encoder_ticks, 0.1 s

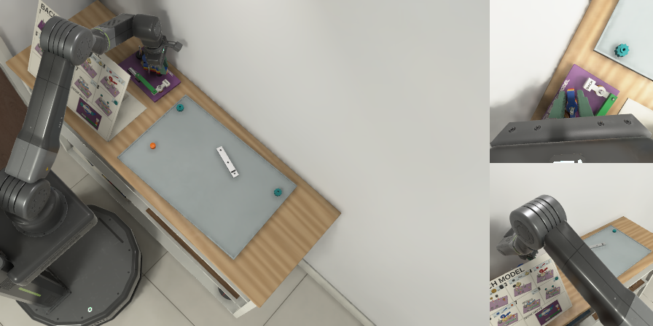R joints -20 63 60 -13 55 84, 709 131 915, 11 -16 -98, -83 -56 0, 22. Torso joints 539. Base. Camera 96 -619 2376, 35 18 -92, 67 -73 11
1815,2760,2736,1901,2673,3003,22,539,0,0,2048

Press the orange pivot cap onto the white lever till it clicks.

1815,2751,2736,1902,2681,3001,28,539,0,0,2048
